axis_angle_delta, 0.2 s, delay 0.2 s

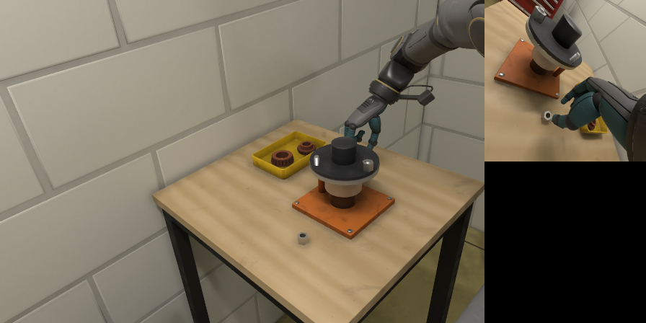R 489 -78 61, -1 1 -100, 48 88 0, 15, tips 12 20 104, 13 59 106, 5 36 62. Base. Camera 67 562 504, 69 -52 -51, -65 -75 -12

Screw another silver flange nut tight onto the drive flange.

position: 0.0 -0.1 -0.9; rotation: -0.45 -0.67 -0.59 0.6; gripper: 1.4; thumb: 0.0 0.0 0.0; index: 0.0 -0.1 0.0; middle: 0.0 0.0 0.0
base: 0.0 0.0 0.0
